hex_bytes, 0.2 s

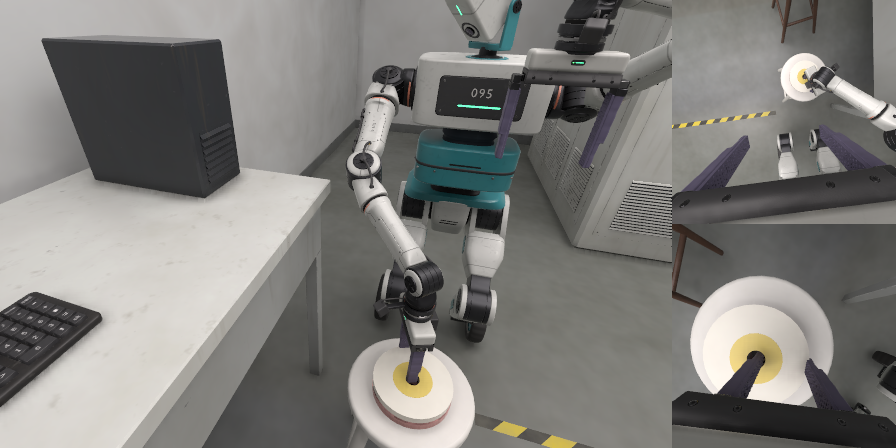R 181 707 525, 0 100 0, -5 0 100, 73. L 369 207 582, 0 100 0, -96 0 29, 128. Camera 1191, 1 52 85, 100 -1 0

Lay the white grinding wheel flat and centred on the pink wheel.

7FE800851800800800813800800800800800800000
